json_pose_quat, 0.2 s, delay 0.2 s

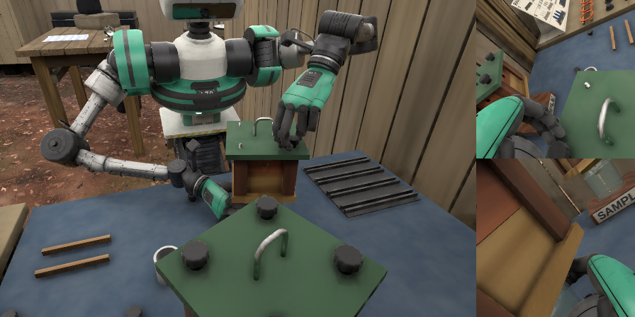R 476 46 58, 17 96 -21, 99 -17 1, 79, tips 15 -3 124, 24 91 126, 6 91 125, -10 43 56, -22 42 51. L 538 89 253, 0 1 -100, -51 86 1, 32, tips 15 -24 124, 24 -71 125, 6 -70 125, -10 -41 62, -22 -40 56. Base. Camera 994 -167 513, -82 26 -51, 30 95 0
{"right": {"position": [0.476, 0.046, 0.058], "rotation": [0.403, -0.594, -0.502, -0.483], "gripper": 0.079, "thumb": [0.015, -0.003, 0.124], "index": [0.024, 0.091, 0.126], "middle": [0.006, 0.091, 0.125], "ring": [-0.010, 0.043, 0.056], "little": [-0.022, 0.042, 0.051]}, "left": {"position": [0.538, 0.089, 0.253], "rotation": [0.000, -0.266, 0.964, 0.003], "gripper": 0.032, "thumb": [0.015, -0.024, 0.124], "index": [0.024, -0.071, 0.125], "middle": [0.006, -0.070, 0.125], "ring": [-0.010, -0.041, 0.062], "little": [-0.022, -0.040, 0.056]}, "base": [0.000, 0.000, 0.000]}

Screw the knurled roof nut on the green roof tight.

{"right": {"position": [0.475, 0.045, 0.058], "rotation": [0.403, -0.594, -0.501, -0.483], "gripper": 0.064, "thumb": [0.017, 0.033, 0.123], "index": [0.023, 0.074, 0.126], "middle": [0.006, 0.073, 0.123], "ring": [-0.010, 0.042, 0.056], "little": [-0.021, 0.041, 0.052]}, "left": {"position": [0.539, 0.089, 0.253], "rotation": [-0.004, -0.641, 0.767, -0.001], "gripper": 0.031, "index": [0.023, -0.071, 0.125], "ring": [-0.010, -0.041, 0.066], "little": [-0.022, -0.040, 0.057]}, "base": [0.000, 0.000, 0.001]}
